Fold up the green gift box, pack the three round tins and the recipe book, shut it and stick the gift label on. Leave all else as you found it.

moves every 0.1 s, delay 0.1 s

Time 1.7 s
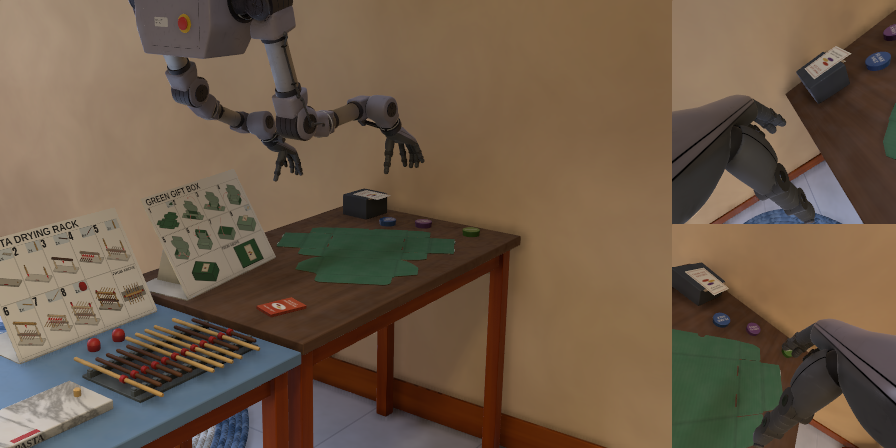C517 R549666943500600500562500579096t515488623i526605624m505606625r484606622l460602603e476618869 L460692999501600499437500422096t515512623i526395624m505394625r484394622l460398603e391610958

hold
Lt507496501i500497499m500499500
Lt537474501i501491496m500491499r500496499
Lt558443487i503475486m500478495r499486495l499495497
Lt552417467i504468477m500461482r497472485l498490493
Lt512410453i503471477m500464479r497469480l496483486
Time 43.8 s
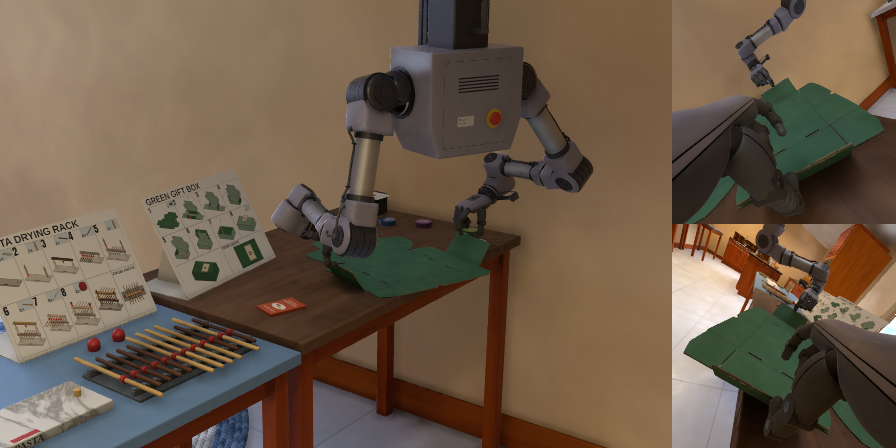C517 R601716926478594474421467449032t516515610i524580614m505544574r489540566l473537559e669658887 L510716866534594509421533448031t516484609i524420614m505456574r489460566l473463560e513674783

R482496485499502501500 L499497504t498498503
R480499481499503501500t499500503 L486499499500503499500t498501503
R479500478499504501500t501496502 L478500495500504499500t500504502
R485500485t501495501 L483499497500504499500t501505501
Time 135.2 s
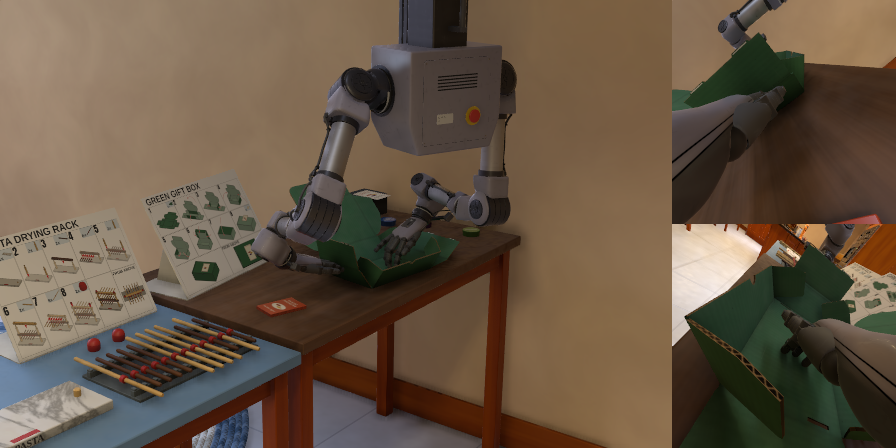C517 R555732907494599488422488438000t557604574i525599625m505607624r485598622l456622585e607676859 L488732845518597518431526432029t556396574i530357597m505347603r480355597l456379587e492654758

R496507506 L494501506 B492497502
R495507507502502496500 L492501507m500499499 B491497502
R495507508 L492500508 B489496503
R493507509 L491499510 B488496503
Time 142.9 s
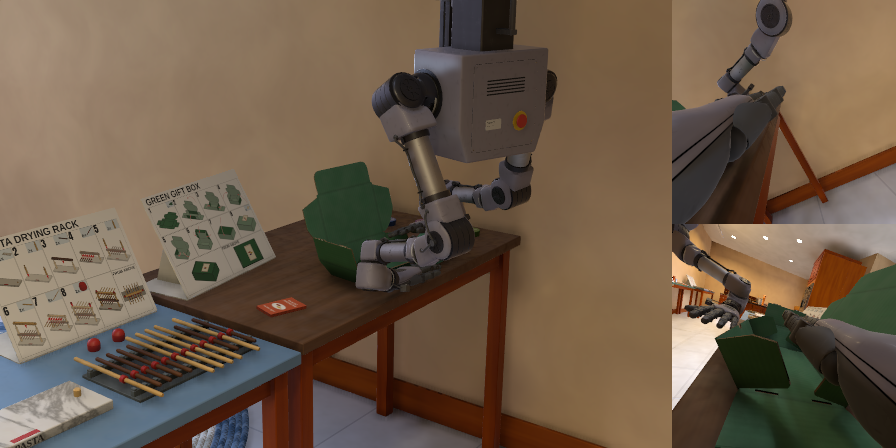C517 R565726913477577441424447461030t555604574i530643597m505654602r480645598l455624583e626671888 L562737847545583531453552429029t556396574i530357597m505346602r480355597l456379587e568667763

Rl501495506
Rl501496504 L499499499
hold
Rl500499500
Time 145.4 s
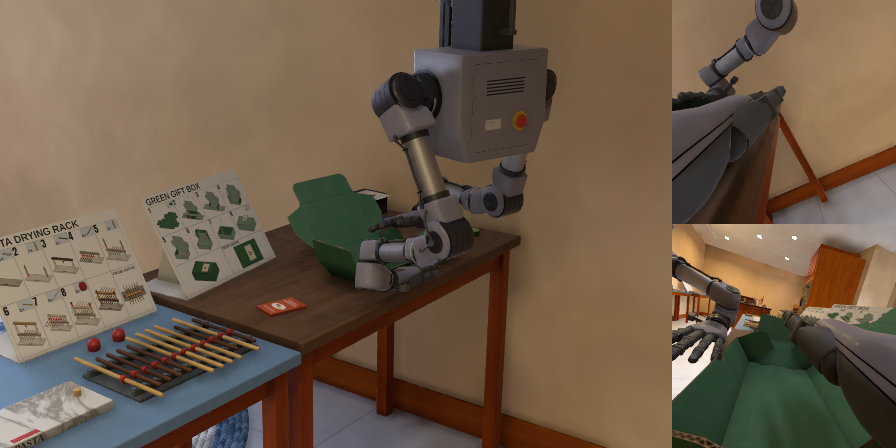C517 R551716902480575437422449464030t555604574i530643597m505654602r480645598l456622585e619674878 L562737847545584531453552429029t556396574i530357597m505346602r480355597l456379587e568667763

R518494541498503502500
R510497525m500499500
R504499510
hold
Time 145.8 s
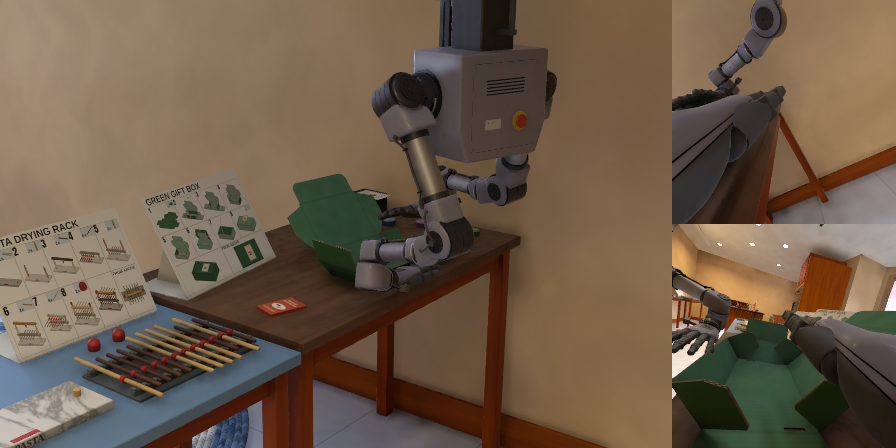C517 R558713919475573436422446469030t555604574i530643597m505653601r480645598l456622585e624669892 L562737847545583532453552429029t556396574i530357597m505346602r480355597l456379587e568667763

Rm500501500
R500501500m500501500
R495507506500501500500
R490516512
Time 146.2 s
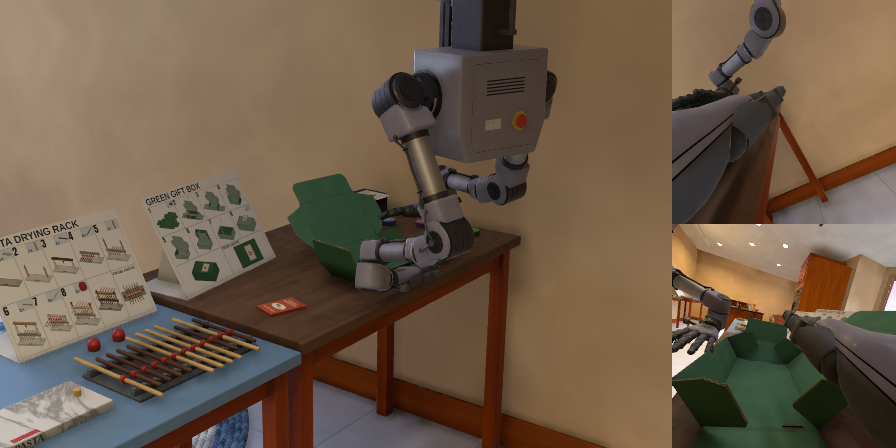C517 R558713919475573436422446468030t555604574i530643597m505654602r480645598l456622585e624669892 L562737847545583531453552429029t556396574i530357597m505346602r480355597l456379587e568667763

R491520511
R496521504
R503516496
R506508490
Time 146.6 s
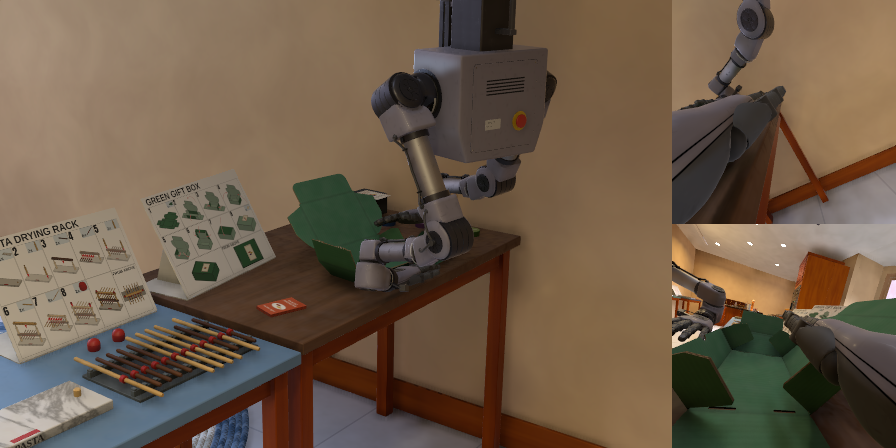C517 R555721922475572436422446469030t555604574i530643597m505654602r480645598l456622585e616665899 L561737847545584531453552429029t556396574i530357597m505346602r480355597l456379587e568667763

R509502486
R510500483
R511502482
R510505483
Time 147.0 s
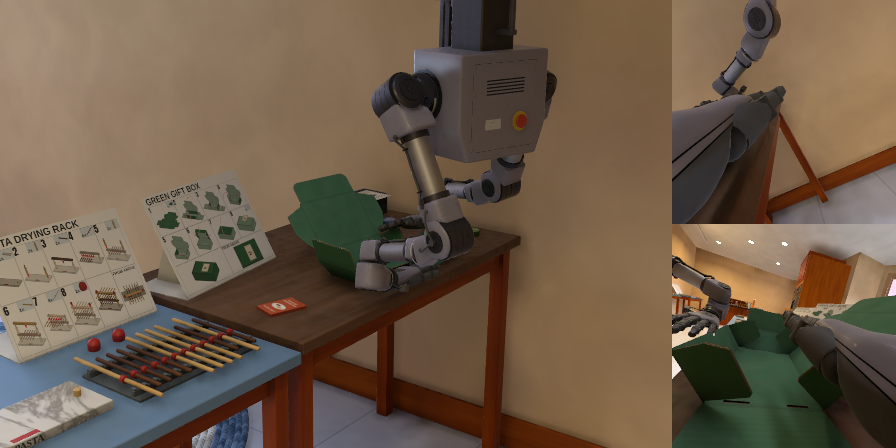C517 R559723917475573436422446469030t555604574i530643597m505654602r480645598l456622585e621668893 L562737847545583531453552429029t556396574i530357597m505346602r480355597l456379587e568667763

R510508485
R510511487
R510512489
R508512492
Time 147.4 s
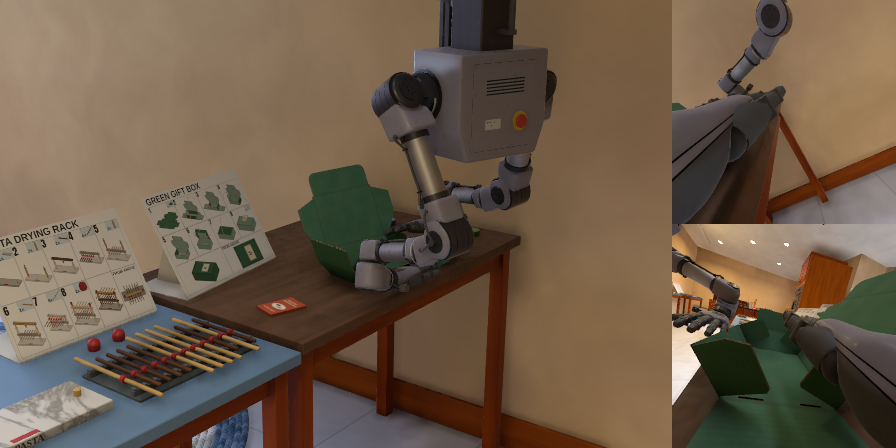C517 R562725911474573437422445469030t555604574i530643597m505654602r480645598l455623584e626672887 L562737847545583531453552429029t556396574i530357597m505346602r480355597l456379587e568667763

R505509495l501498503
Rl501497504
hold
Rl501496505
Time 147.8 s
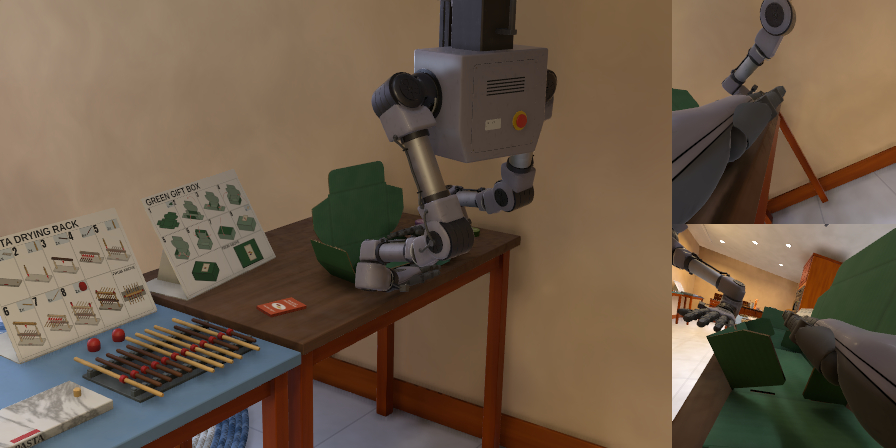C517 R564727909473574438423445468030t555604574i530643597m505654602r480645598l455624583e628672886 L562737847545583531453552429029t556396574i530357597m505346602r480355597l456379587e568667763

Rl501496505 L500500499
R501505497l501496505 L498500496500502500500
R501506494l501496505 L495500492500503500500
R500506492 L493500490500504500500
R500506493l501496504 L494500491500504500500
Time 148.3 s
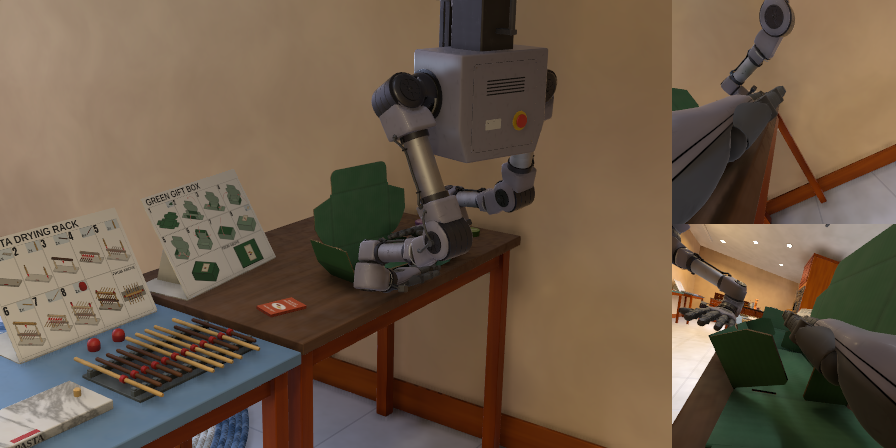C517 R565727909473574438423445467030t555604574i530643597m505654602r480645598l456623585e628673885 L561737846546583530451552430029t556396574i530357597m505346602r480355597l456379587e566667762

R500505495 L494496497
L493491505
Rl501497503 L492487509
L490487511
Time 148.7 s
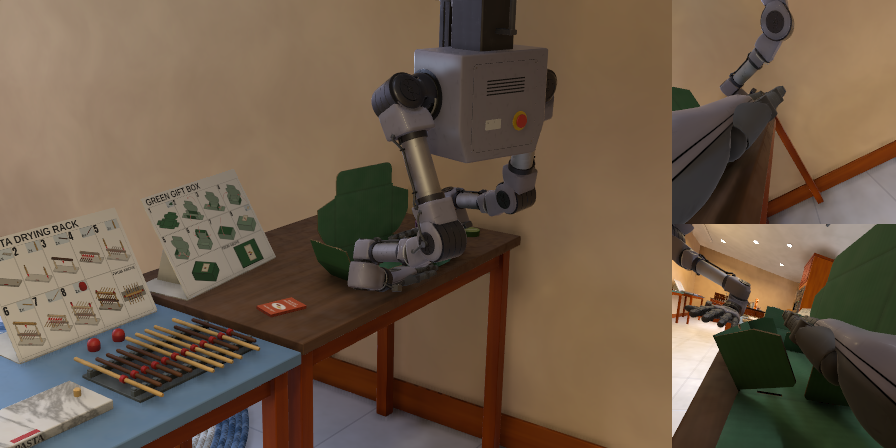C517 R565728907473574438423445468030t555604574i530643597m505654602r480645598l456620587e629673883 L558735844547583529449552432029t556396574i530357597m505346602r480355597l456379587e564668761

Rl501497503 L489489512l500499498
L488491514
L487493514l500498497
Rl500499502 L488495513l499497496
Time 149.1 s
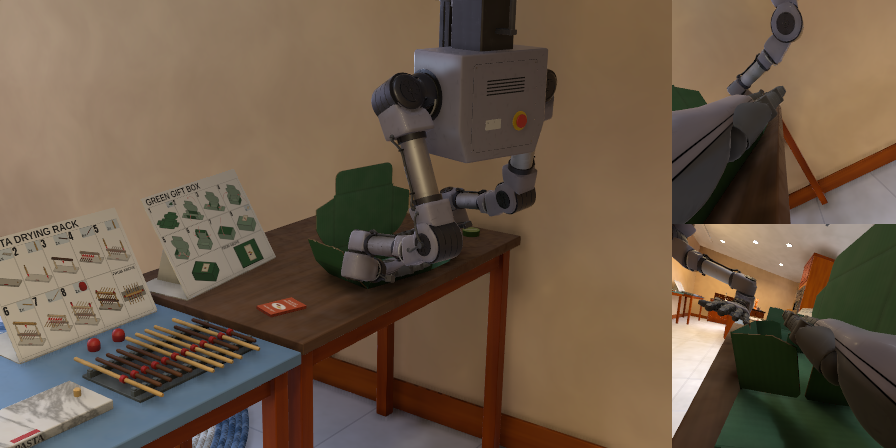C517 R565728907473574438423445468030t555604574i530643597m505654602r480645598l456619587e629673883 L554730849547583529449552432029t556396574i530357597m505346602r480355597l456380589e561670763

L492497509l499497495
L497499504l499497495
Rl500499502 Ll499497495
Rl500500501 Ll499497495
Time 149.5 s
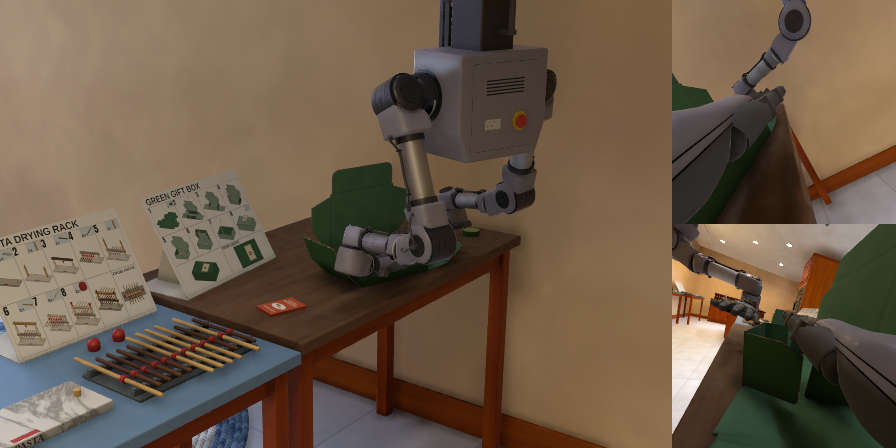C517 R564728907473574438423445468030t555604574i530643597m505654602r480645598l456621586e628673883 L551729853547583529449552432029t556396574i530357597m505346602r480355597l456380588e559671766

Ll499497494
Rl501497503 Ll499498494
Rl501496505 Ll499497494
Rl501497504 L501500500l500500497
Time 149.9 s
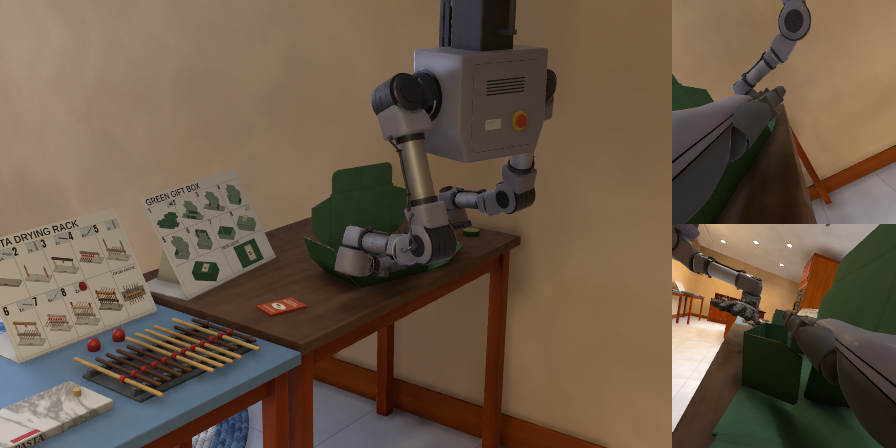C517 R564728907473574438423445467030t555604574i530643597m505654602r480645598l455623584e628673883 L551729853547583529449552432029t556396574i530357597m505346602r480355597l456377585e559671766

Ll500500499
Ll501502504
Rl501496505 Ll500501503
Rl501495505 Ll500502504
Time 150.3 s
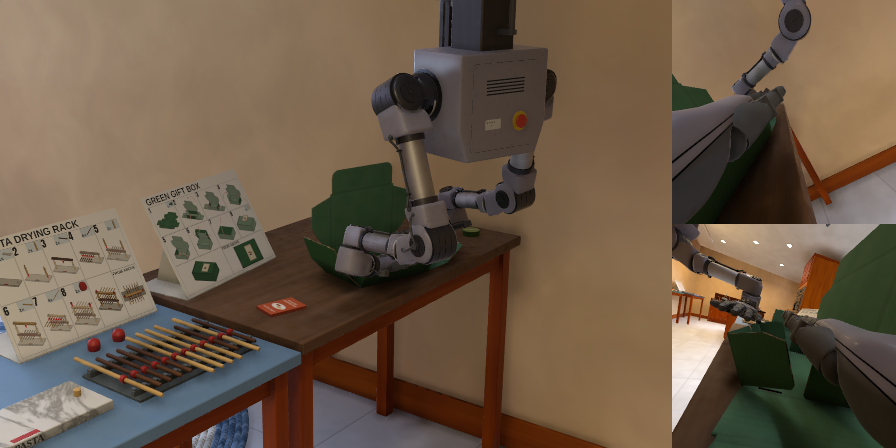C517 R564728907473574438423445467030t555604574i530643597m505654602r480645598l455624584e628673883 L551729853547583529449552432029t556396574i530357597m505346602r480355597l456377583e559671766

L501499498500503499500l500500501
R502506497497501497500 L504496495500511499500
R501505497497502498500l500498501 L507494494501514499500
R501505496497503498500l501498502 L513498494502509499500
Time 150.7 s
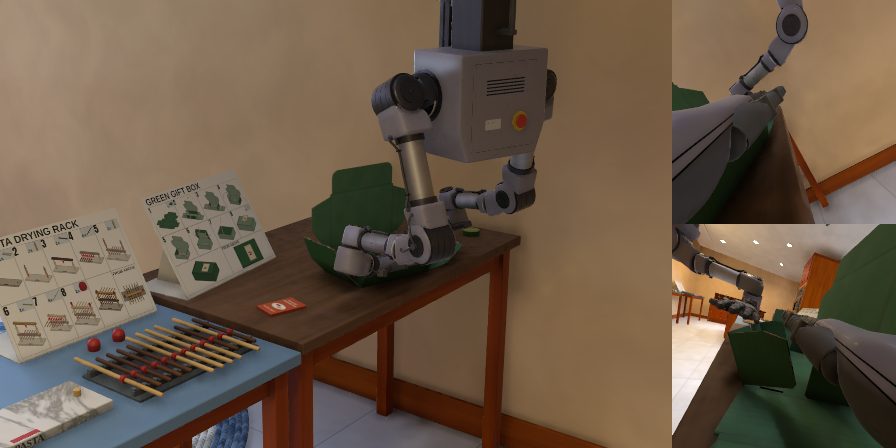C517 R564728907473574438423445468030t555604574i530643597m505654602r480645598l456621586e628673883 L552728852549583526445553436029t556396574i530357597m505346602r480355597l456378585e558672767

R501505495497503497500l501497503 L519504496502503500500
R501504495497503497500l501498502 L523510500503499500500
R501505495498503497500 L520514506504498501500
R501505495498503498500l500499502 L513518509504498501500
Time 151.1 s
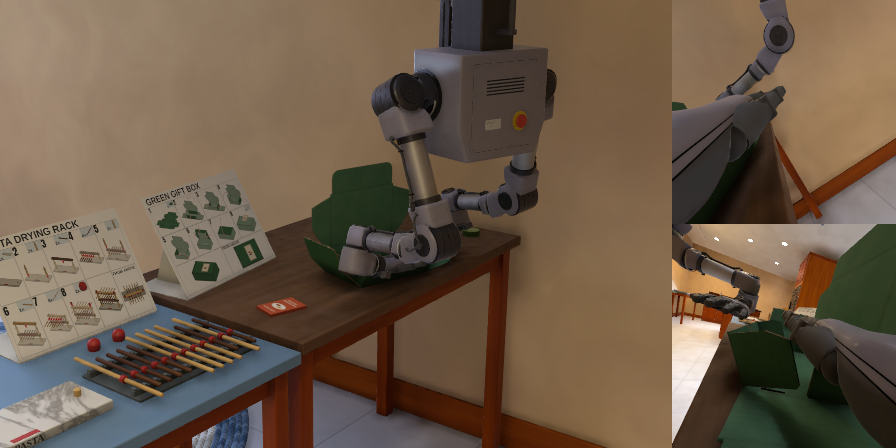C517 R564728906471573439422445471030t555604574i530643597m505654602r480645598l456621586e630674881 L558729851551582525440555442029t556396574i530357597m505346602r480355597l456378585e563671770

R501505495497502498500 L507518511504499502500
R501505496497502498500 L501514512
R501505496l501496505 L498506512502500501500
Rl501497504 L494498510
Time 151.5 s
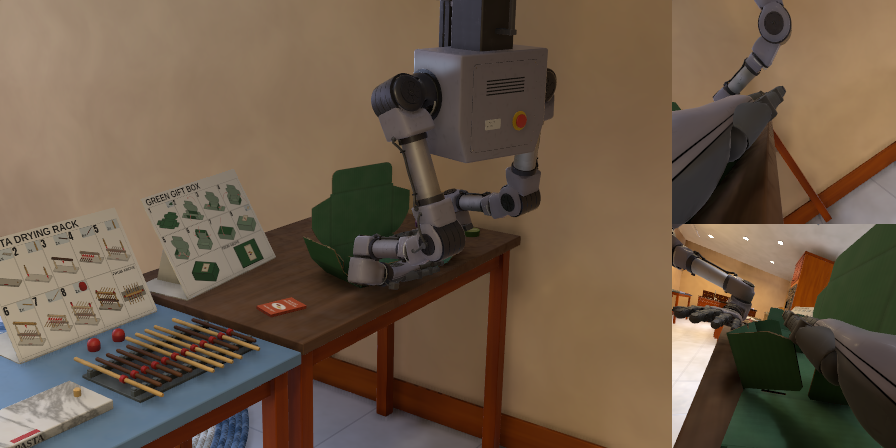C517 R564728905468573440421444474030t555604574i530643597m505654602r480645598l456623584e632674879 L562736856549582530440557444029t556396574i530357597m505346602r480355597l456378585e565672775

L492493510
Rl501497504 L491493511l500499499
L492495511
L492497510
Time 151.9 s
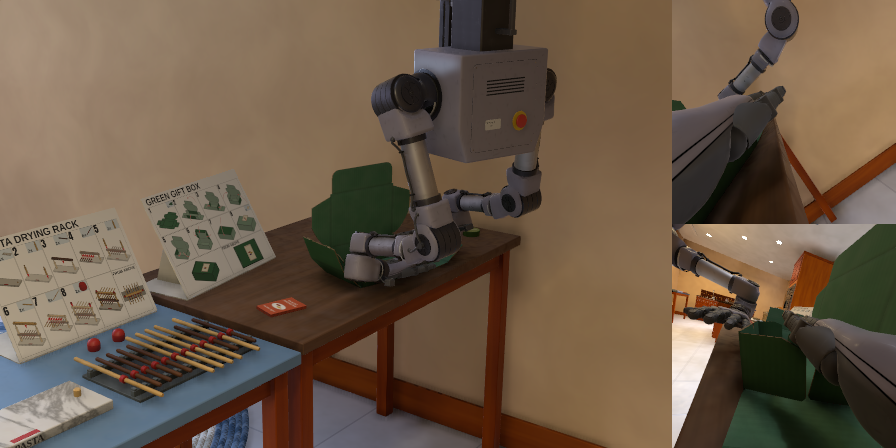C517 R564728905468573440421444474030t555604574i530643597m505654602r480645598l455623583e632674879 L559735861549582531440557444029t556396574i530357597m505346602r480355597l456378586e563673778

L494498508
Rl501496505
L499499501l500498497
hold
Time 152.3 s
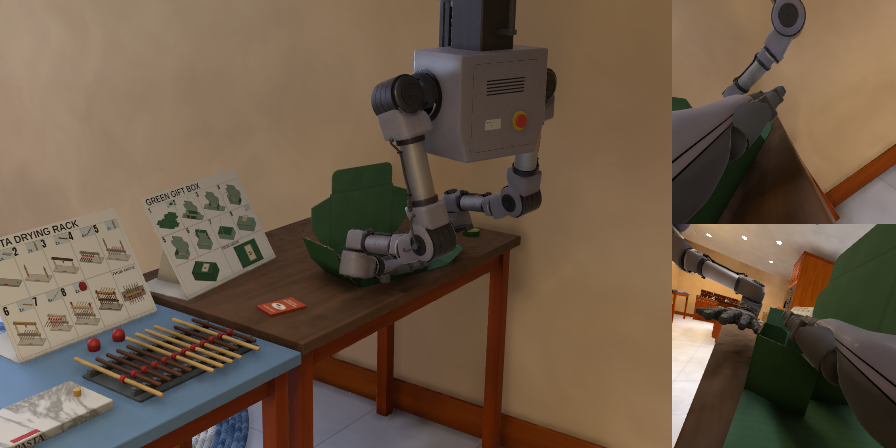C517 R563728905468573440421444474030t555604574i530643597m505654602r480645598l455623584e632674879 L557734864549582531440557444029t556396574i530357597m505346602r480355597l456378586e560674781

Rl501496506 Ll500499498
R502507497499500498500 Ll500499498
R502509497505501499500
R502512497509502500500 L500500500l500500499
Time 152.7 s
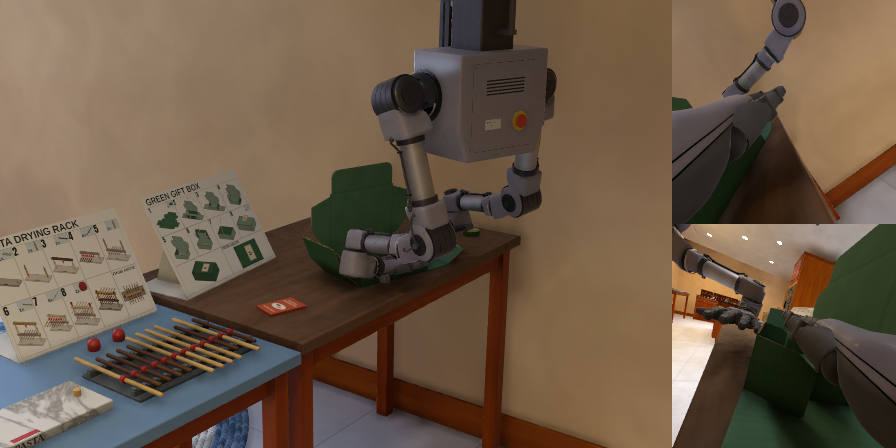C517 R563728905467574441422444473030t555604574i530643597m505654602r480645598l455624584e632674879 L557734864549582531440557444029t556396574i530357597m505346602r480355597l456379586e560674781

R500513497509502501500l502494507
R497512498507502502500
R494510496505501501500l502494507
R492509494503501500500 Ll500499499
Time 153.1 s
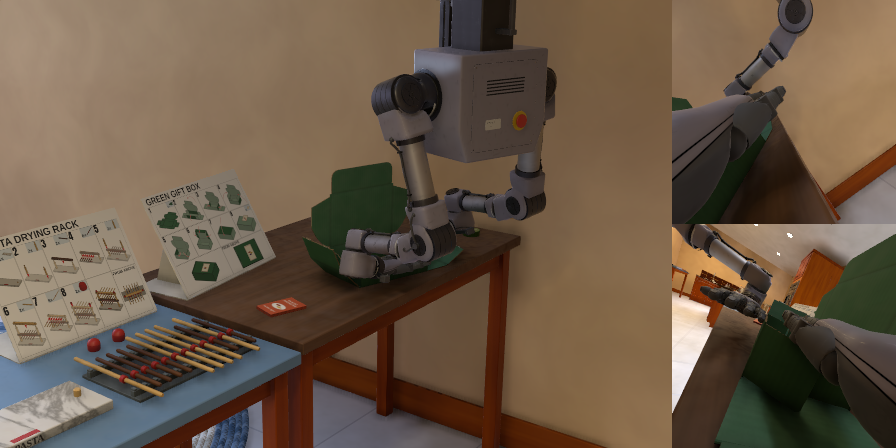C517 R562731906462580454424445467030t555604574i530643597m505654602r480645598l456622586e634675875 L557734864549581531440557445029t556396574i530357597m505346602r480355597l456379585e560674781

R491508494501500499500
R494508495499500499500t499500500l501495505
R496507496l501497503 Ll500499500
hold
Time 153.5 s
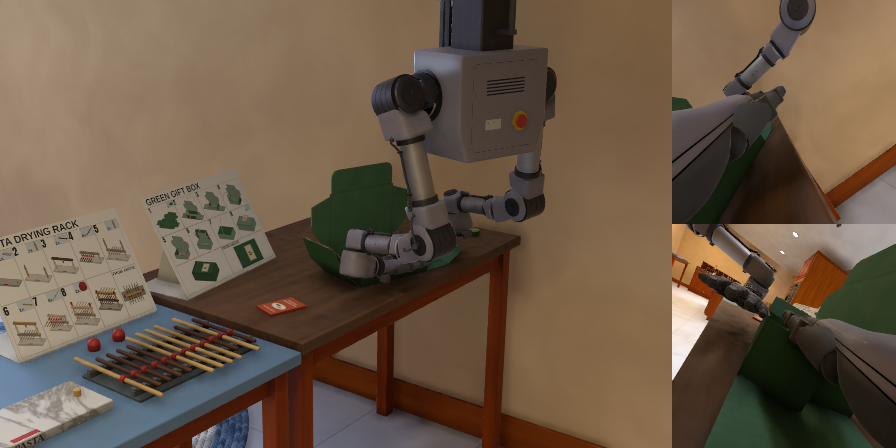C517 R559732905459581459425444464030t555604574i530643597m505654602r480645598l456619589e633676872 L557734864549581531440557444029t556396574i530357597m505346602r480355597l456379585e560674781

Rt501500500 Ll500499500
Rt502500500
L501499495l500499499
Rl500499501 L503498485499501501500l500499499
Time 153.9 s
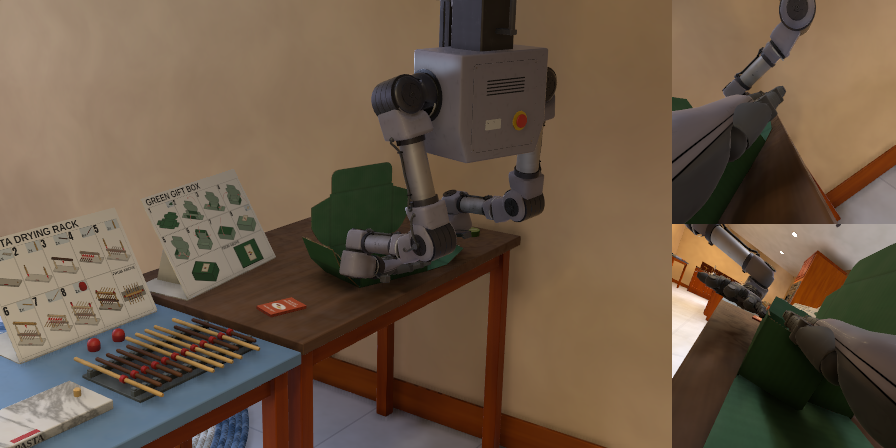C517 R559732905459581459425444464030t555604574i530643597m505654602r480645598l457618590e632676872 L557734864549581531440557444029t556396574i530357597m505346602r480355597l456378586e560674781

Rl500499500 L502498476498501502500
Rt499500501l500500499 L493498474
Rl500501498 L481498474499500503500
Rl499503496 L469498471500500504500
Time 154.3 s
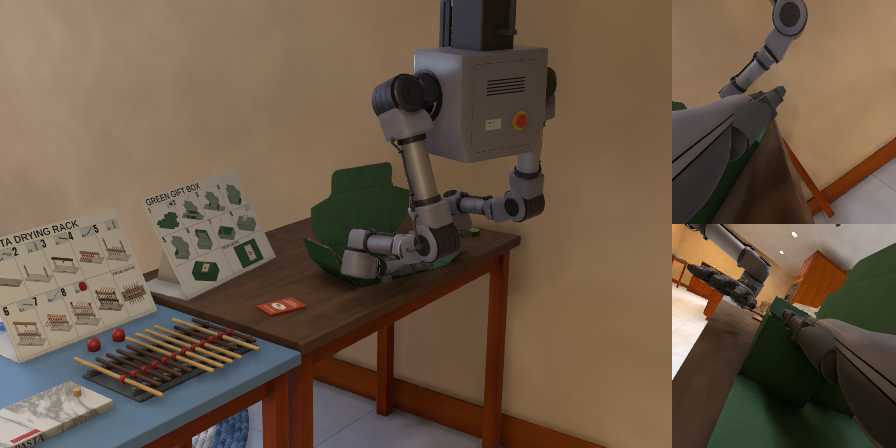C517 R559732905459581459425444465030t557604574i530643597m505654602r480645598l457619589e632676872 L557733857548583530439555444029t556396574i530357597m505346602r480355597l456377585e561673774

Rt500500501l499503497 L464498469501500504500l500501501
L460499467501500505500
Rt499500500l500502498 L457499466500500505500
Rl501500500 L456499466500500505500
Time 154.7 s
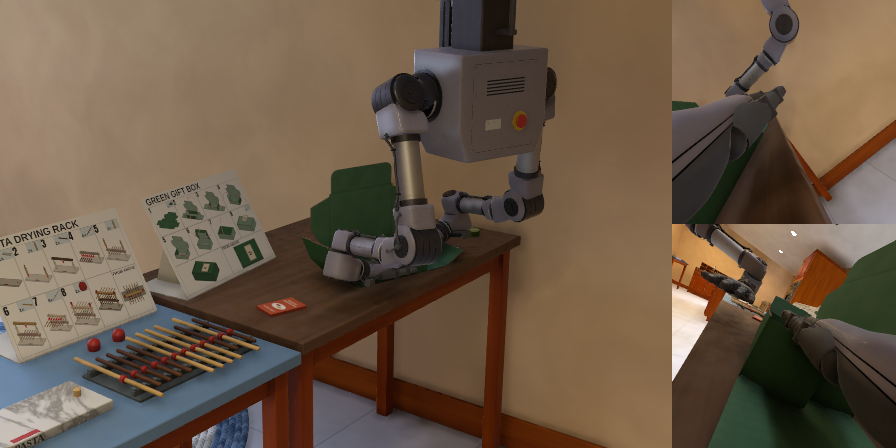C517 R559732904460581458424445465031t557603575i530643597m505654602r480645598l456623584e632676872 L542732844542585530435552444029t556396574i530357597m505346602r480355597l456378585e547671760

L456499468500500505500
Rl500500501 L457499470499500505500
Rt499500500l500500501 L457499471497500505500
L455499471496500505500
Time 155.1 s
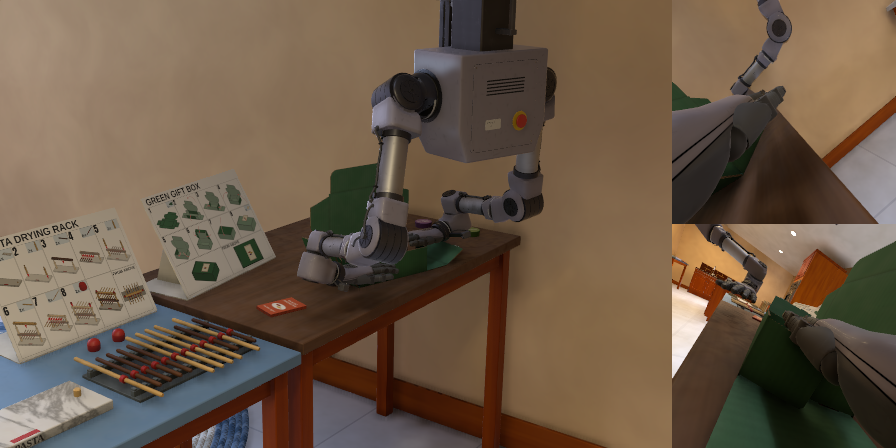C517 R559732905460581458424445465030t555604574i530643597m505654602r480645598l455624583e632676872 L524731831536588530432547444029t556396574i530357597m505346602r480355597l456378586e527663746

Rt501500500l501497503 L454500474496500505500
L455500481496500505500
Rl501497503 L459500492496500505500
L465500507496500505500
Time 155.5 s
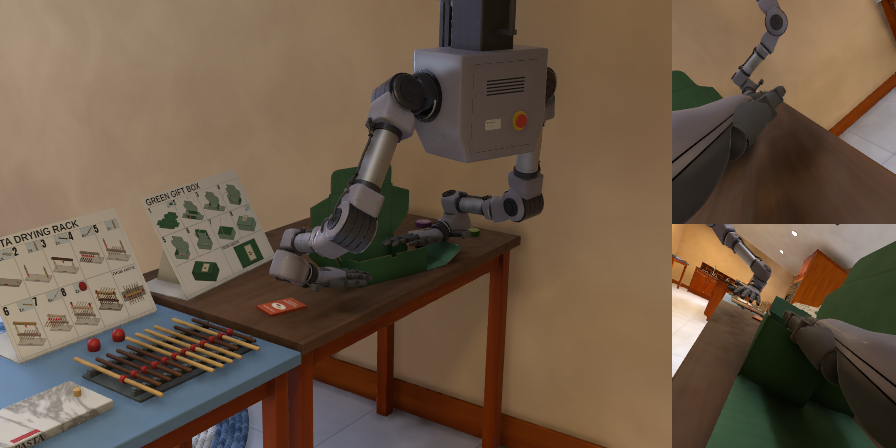C517 R559732904460581458424445465030t555604574i530643597m505654602r480645598l456622585e632676872 L505731821530592525429539441029t556396574i530357597m505346602r480355597l456378586e510654741

Rl501498502 L466501520496501505500
L462503531496501505500
Rt499500501l501498502 L459505535496502504500
Rl501499502 L461506534497502504500
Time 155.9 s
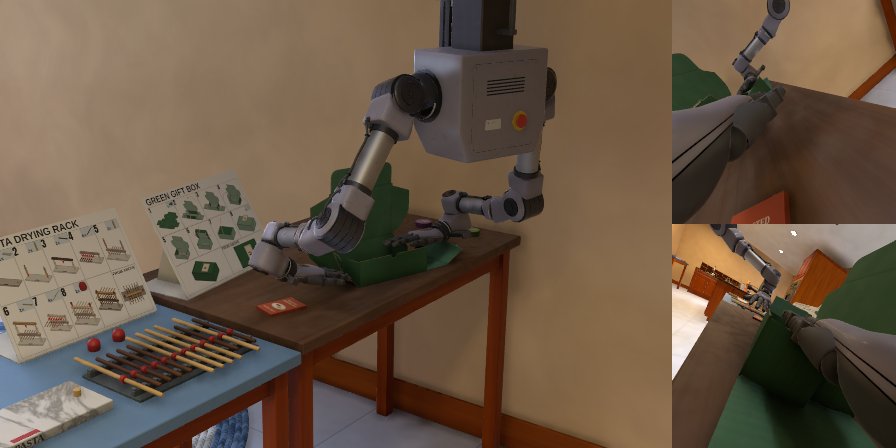C517 R559732904460581458424445465030t556604574i530643597m505654602r480645598l456621586e632676872 L490732827524595519426531440029t556396574i530357597m505346602r480355597l456378586e504658751

L468506532498502503500
Rt500500501 L479506531498502503500
Rl500500501 L489507532499503502500
Rt499501500l500501500 L498507530499503502500
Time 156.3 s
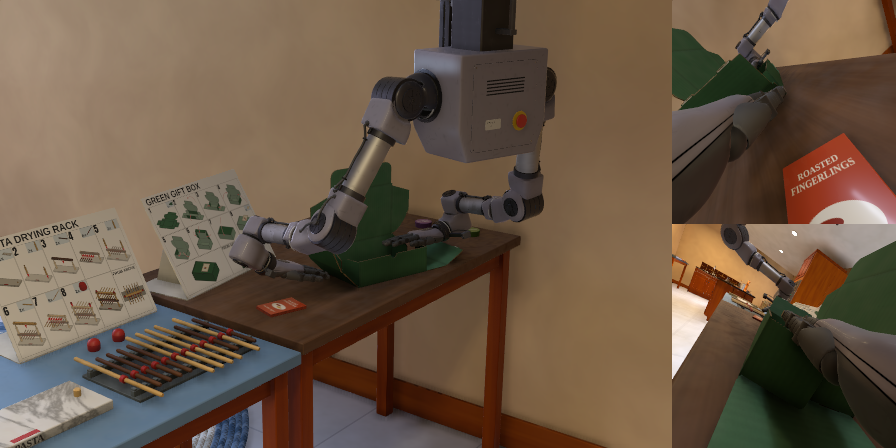C517 R559732905460582458424445465030t556603575i530643597m505654602r480645598l456621587e632676872 L476734841521596516423526442029t556396574i530357597m505346602r480355597l456378586e500665771

Rt498501500 L501505526
Rl500500501 L502502513499501501500
Rt497501500 L501501503
hold
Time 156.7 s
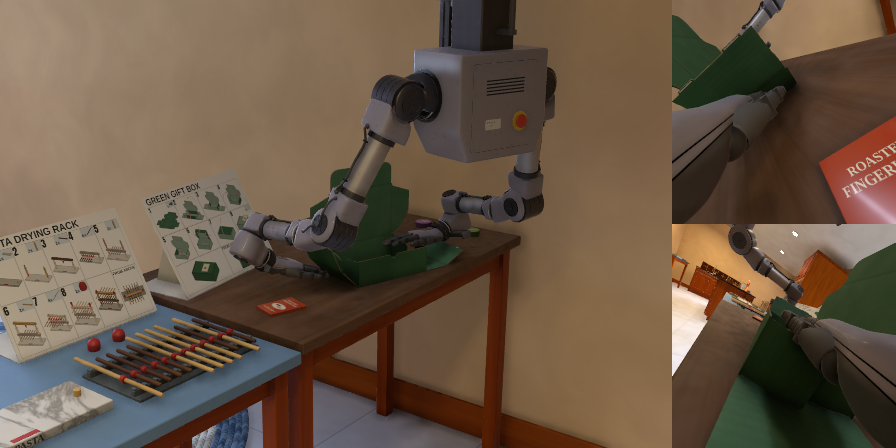C517 R559732905460582459425445464030t556604575i530643597m505654602r480645598l455624584e632676872 L476737851520597514421525444029t556396574i530357597m505346602r480355597l456378586e501668784

Rt501500500l501498502
Rt501500500l501499501
R502507498l501498502 L503499501
R502508498t501500500l500499500 L509495506501499499500
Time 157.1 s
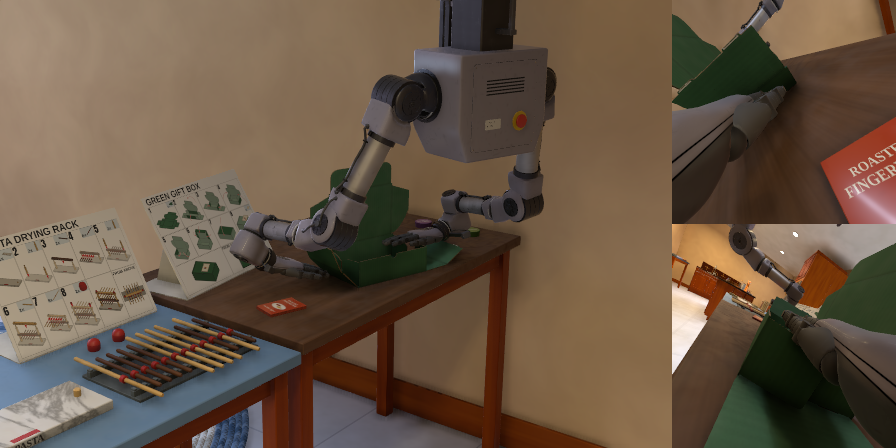C517 R558732905459582459425444464030t557604574i530643597m505654602r480645598l456622585e632676872 L476737851520597514421524444029t556396574i530357597m505346602r480355597l456378586e501668784

R502509498t501500500 L514491510501499498500
L516488510501500498500
Rt497501500 L517487511502500498500
Rt499500500l500499499 L520488512503500497500
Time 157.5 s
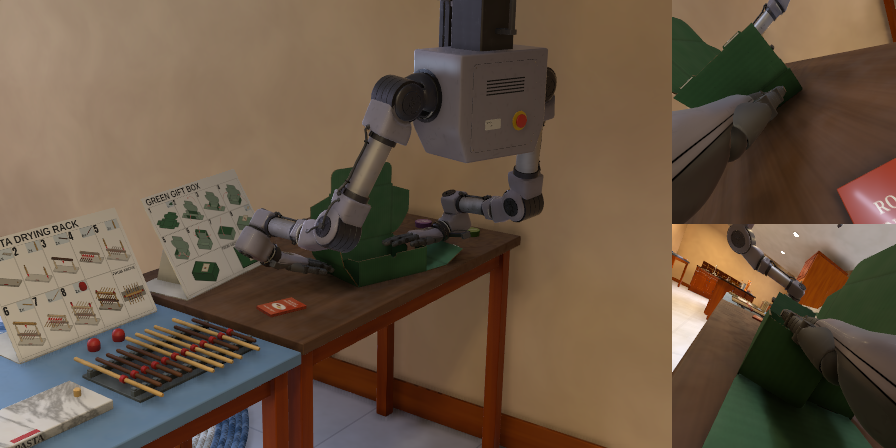C517 R558732905459582459425444464030t557604574i530643597m505654602r480645598l456622586e632676872 L480733855521597515422526444029t556396574i530357597m505347602r480355597l456378586e504669783

Rt498500500l500499499 L519491512502500496500
Rl500500498 L511496507
Rt499500500l500501498 L504499502501500499500
Rl500501497 Lm500498497
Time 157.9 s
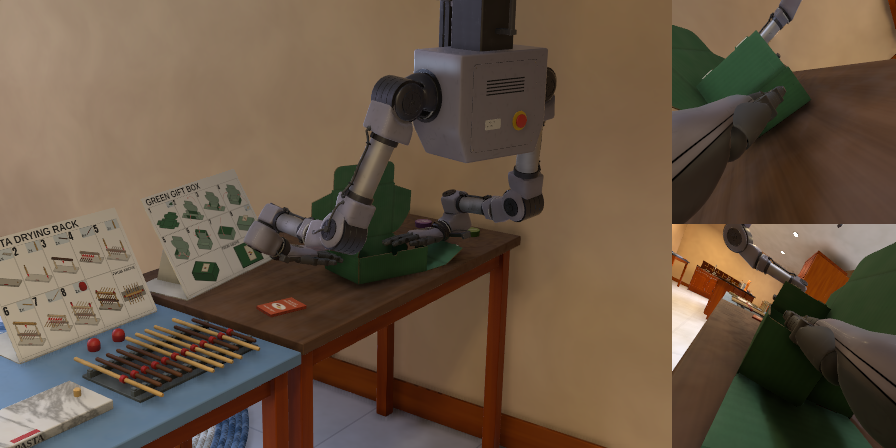C517 R558732905459582460425444464030t554604574i530643597m505654602r480645598l456622586e632676872 L487729859525595518423531444028t556396574i530357597m505348604r480355597l456378586e507671784

Rt501500501l500501497
Rl500501496 L500496499m500497496
Rt500500501l500502495 L500487499500501499500
Rt501499500l500502495 L500478499501501498500
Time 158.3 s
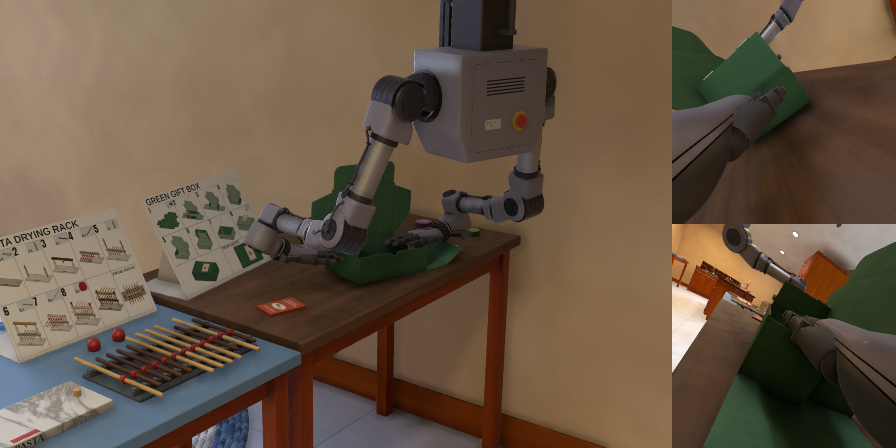C517 R559732905459582459425444464030t555604574i530643597m505654602r480645598l455624583e632676872 L487729860525595519423531444028t556396574i530357597m505348604r480355597l456378586e507671783

Rt502499500l501499499 L501474500502500497500
Rt501499500l500499500 L505476502502500497500
Rl501499502 L510480506502500497500
Rl500500502 L515485509502500497500
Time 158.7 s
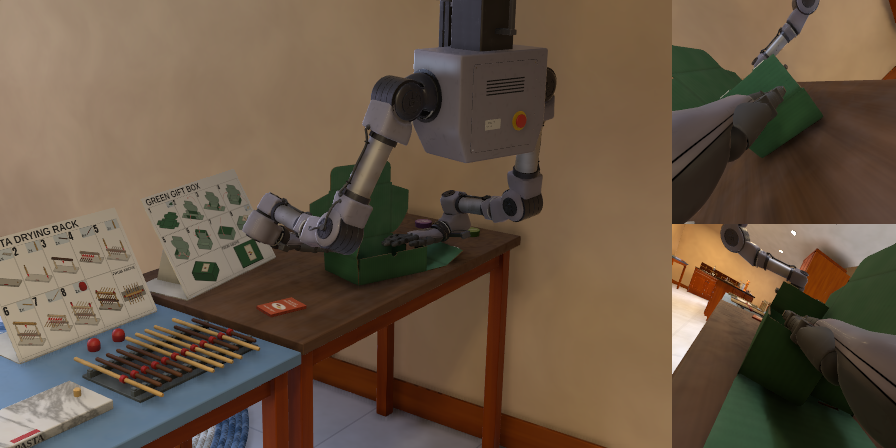C517 R558732905460581458424445465030t555604574i530643597m505654602r480645598l455624580e632676873 L488719860528594521424535446029t556396574i530357597m505346601r480355597l456378586e505669780

Rt502499501 L518495511502500496500
Rt503499501l501498503 L518502511502500496500m500500501
Rl501498503 L511503507
Rt500500501l501498503
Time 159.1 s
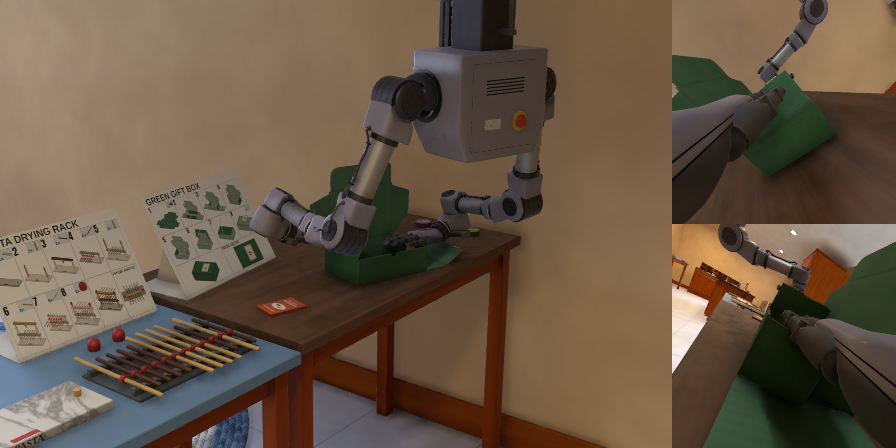C517 R559732905460582458424445465030t556604574i530643597m505654602r480645598l455624581e632676873 L494716865533591523426540447030t556396574i530357597m505345600r480355597l456378586e508671781

Rt500500501l501499503 Lm500499499
Rt498500500 Lm500500499
Rl501498503 Lm500501500
Rl501499502 Lm500500499
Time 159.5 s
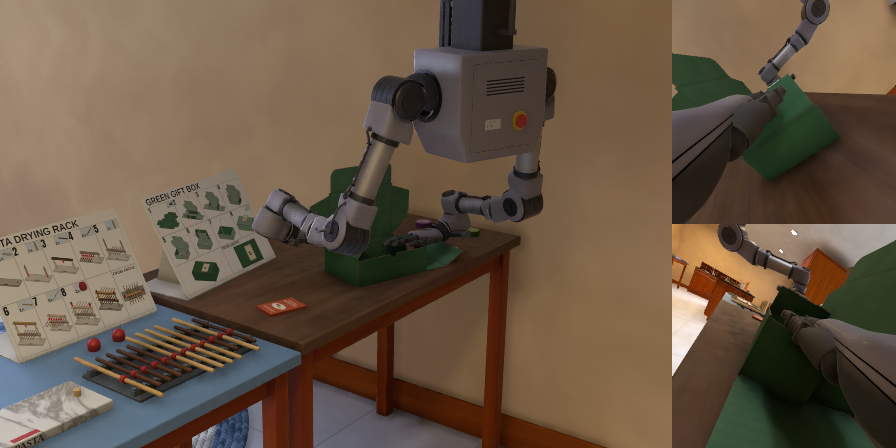C517 R558732905460582458424445465030t556604575i530643597m505654602r480645598l455624583e632676872 L495716866534591524426541447030t556396574i530357597m505345601r480355597l456378586e509671782

Rt499500500l501498503 Lm500501501
Rt502500500
L501501499
Rt501500501l501497503 L505505502m500501502
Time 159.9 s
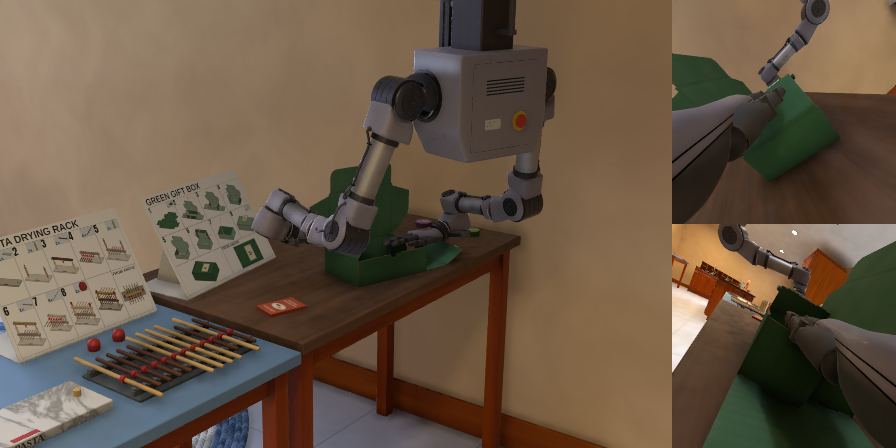C517 R558732905460582458424445465029t553605574i530643597m505654602r480645598l455623584e632676872 L495716866534591524426541447029t556396574i530357597m505346601r480355597l456378586e509671782

Rt502499501 L513511508501500499500m500501502
Rt502499501l501497503 L518516513
Rt500500501 L520517514501500499500m500501501
Rt500499500 L520518513501501499500m500502501
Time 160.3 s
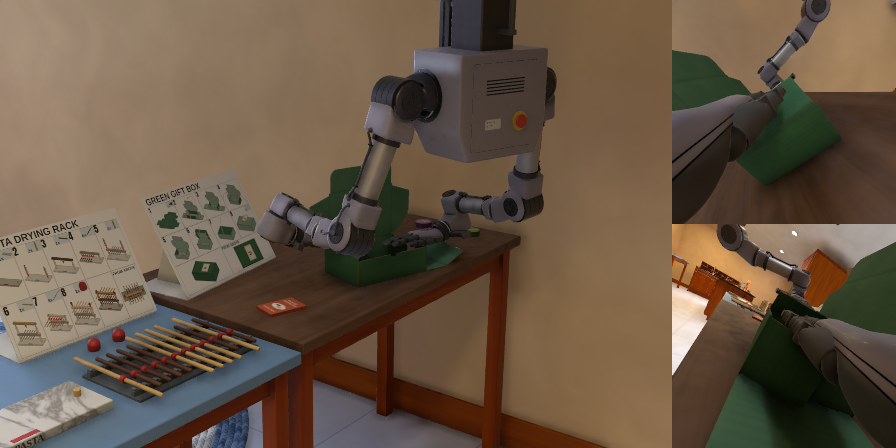C517 R559732905460582459424445465030t557604574i530643597m505654602r480645598l456621586e632676872 L499720869535590525426543447029t556396574i530357597m505346602r480355597l456378586e513673785

Rt499500500 L519517512m500501501
L520516513500500499500
Rt503499500 L521515514501500499500
Rl501499502 L520514513501500498500
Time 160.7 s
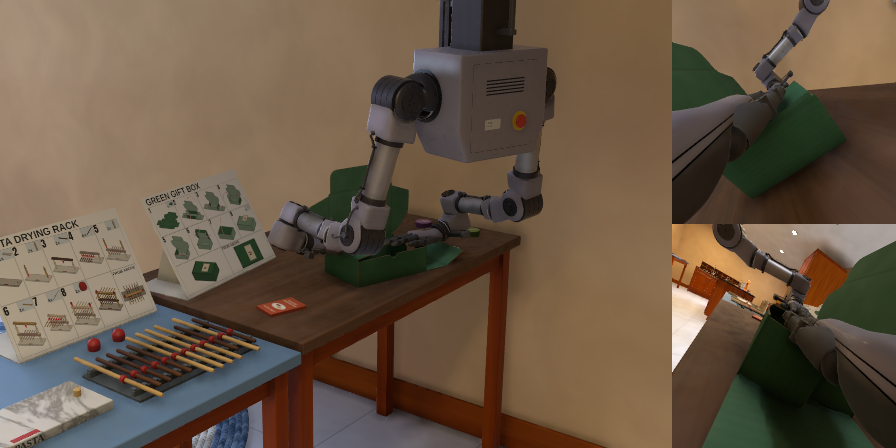C517 R558732905460582458424445465030t555604574i530643597m505654602r480645598l456621586e632676872 L507726874537589526427545448029t556396574i530356596m505347602r480355597l456378586e519675792

Rl501499502 L516511511m500500499
Rt501500500l501499502 L512510507500499500500t499500501
Rl501499502
hold
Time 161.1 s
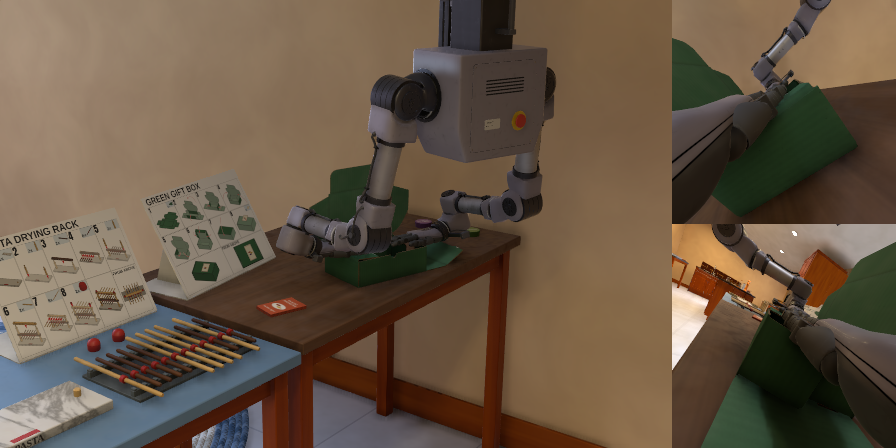C517 R558732905460582458425445464030t556604574i530643597m505654602r480645598l456622586e632676872 L512729879539588527428547449029t558397573i530357597m505347602r480355597l456378585e523676797

Rt499500501 Lt496499501
Lt496499501
Rt499499501 Lt496499501
Rt500499500 Lt496499501
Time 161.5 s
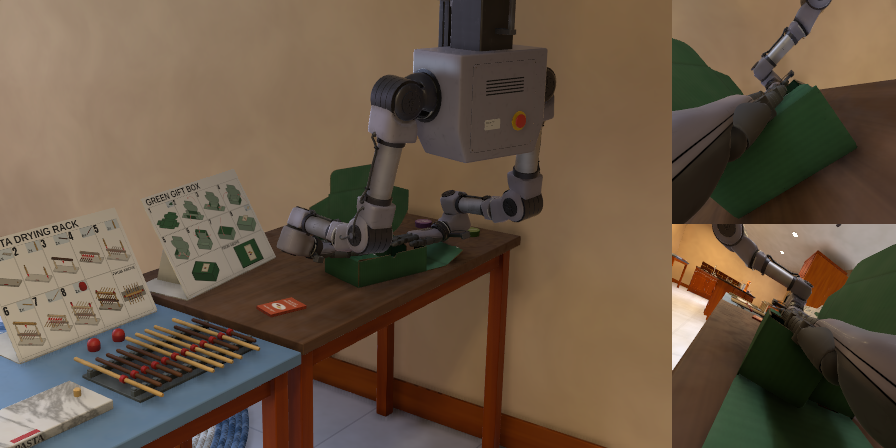C517 R558732905459581459425444464031t557603574i530643597m505654602r480645598l456623585e632676872 L513729879539588527428548449029t557396574i530357597m505347602r480355597l456378585e524676797

Rt499500500 Lt496499501
Rt499500500 Lt495499501
Rt501500500l501498502
Rt500500501l501498502 L505507502t496499501
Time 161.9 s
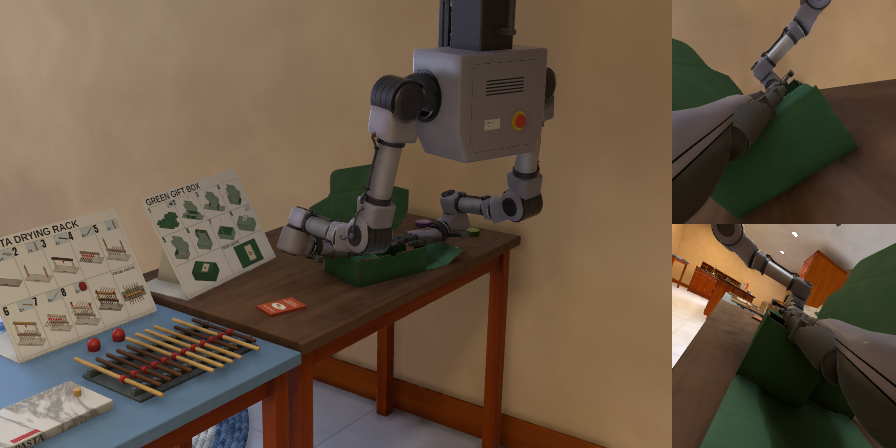C517 R558732905459582459425444464030t554604574i530643597m505654602r480645598l456622585e632676872 L513729879539588527428547449029t556396574i530357597m505347602r480355597l456378585e524676797

Li499504505m500506507r501505505l501503503
Rl501499501 Lm500511511r501510510l501503504
Rt501500500 Lm500511510r501511510l501503504
Rl501500501 Li499510509m500512510r501511509l501503504
